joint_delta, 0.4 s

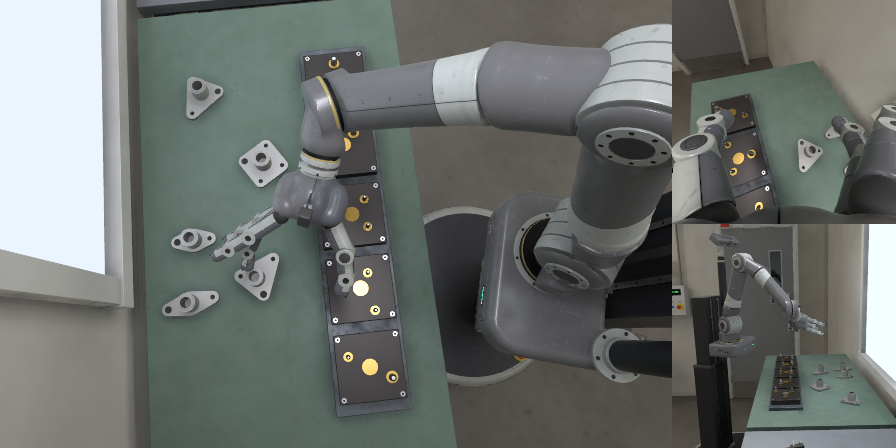R joints 22 14 9 122 34 82 -68, 502 118 268, 8 82 -57, 100 -8 2, 137, tips 0 -82 176, 30 123 158, 0 78 179, -30 123 158. Torso joints 780. Camera 424 201 1095, 3 -20 -98, -98 -17 1

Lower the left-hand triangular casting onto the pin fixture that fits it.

R474555488536678331516473t500512500i500502499m500482500r500502499
